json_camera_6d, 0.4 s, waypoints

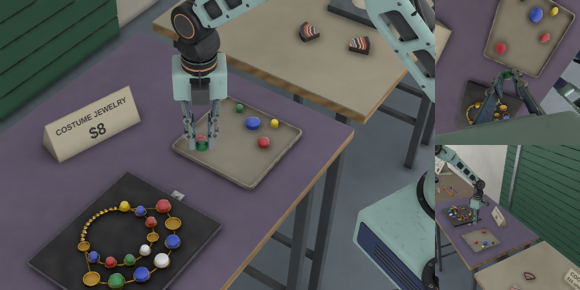R -30 -14 1360, 1 70 71, 100 -4 3, 22. Base. Camera 1041, 0 -71 -71
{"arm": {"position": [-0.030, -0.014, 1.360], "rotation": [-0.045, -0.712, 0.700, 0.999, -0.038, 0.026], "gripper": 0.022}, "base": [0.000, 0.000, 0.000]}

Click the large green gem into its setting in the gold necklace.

{"arm": {"position": [-0.070, 0.073, 1.281], "rotation": [0.078, -0.704, 0.706, 0.997, 0.054, -0.056], "gripper": 0.000}, "base": [0.000, 0.000, 0.000]}
